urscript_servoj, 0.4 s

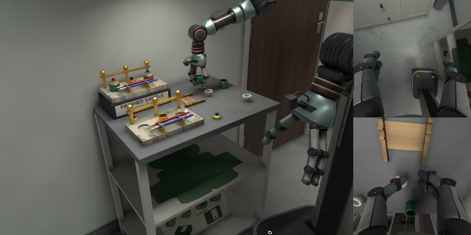R joints -16 52 88 52 -73 67, 339 -526 67, -1 -1 -100, 37 -93 0, 22, tips 0 -20 145, 12 19 147, -12 19 147. L joints -13 1 125 1 -88 91, 431 240 172, 42 0 -91, 0 -100 0, 126, tips 0 75 145, 12 -74 147, -12 -74 147. Torso joints 912. Base. Camera 782 636 534, -24 -85 -46, -95 30 -6
servoj([-0.2795, 0.9086, 1.5340, 0.9100, -1.2755, 1.1625]) # right
rq_move(210) # right
set_thumb([0.000, -0.020, 0.145]) # right
set_index([0.012, 0.019, 0.147]) # right
set_middle([-0.012, 0.019, 0.147]) # right
servoj([-0.2239, 0.0257, 2.1857, 0.0241, -1.5272, 1.5860]) # left
rq_move(0) # left
set_thumb([0.000, 0.075, 0.145]) # left
set_index([0.012, -0.074, 0.147]) # left
set_middle([-0.012, -0.074, 0.147]) # left
set_torso([0.912])
set_base([0.000, 0.000, 0.0000])

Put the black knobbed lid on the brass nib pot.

servoj([-0.4139, 1.0529, 1.3810, 1.1320, -1.0714, 0.5154]) # right
servoj([-0.2225, 0.0260, 2.1843, 0.0239, -1.5275, 1.5863]) # left
set_base([0.000, 0.000, -0.0002])
